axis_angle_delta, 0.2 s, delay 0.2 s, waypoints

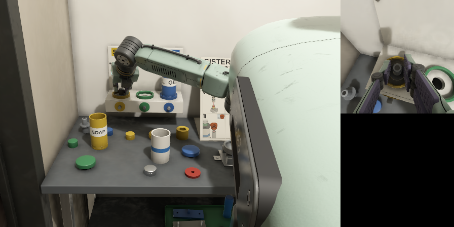R 855 528 149, 65 31 -69, 44 -90 0, 25. Camera -146 216 518, 90 11 -41, 14 -99 4

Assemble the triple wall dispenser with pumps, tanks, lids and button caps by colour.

position: -0.2 -0.1 0.9; rotation: 0.53 -0.84 0.06 0.2; gripper: 2.4
